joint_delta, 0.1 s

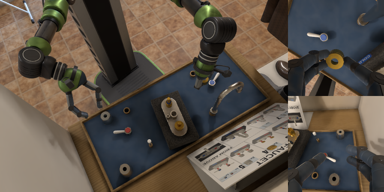R joints 43 -21 122 60 -91 41, 440 -336 209, 76 -8 -65, -10 -100 0, 38, tips 0 -28 145, 12 27 146, -12 27 147. L joints -15 21 78 27 -82 122, 589 53 133, -4 14 -99, 29 -95 -15, 24, tips 0 21 145, 12 -20 146, -12 -21 146. Torso joints 804. Base. Camera 833 -324 914, -40 19 -90, 63 76 -12

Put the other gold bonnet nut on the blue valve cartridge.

R500500500500499500499t500500500i500500500m500500500 L414520520466504607485t500491497i500506498m500508497 B500500500
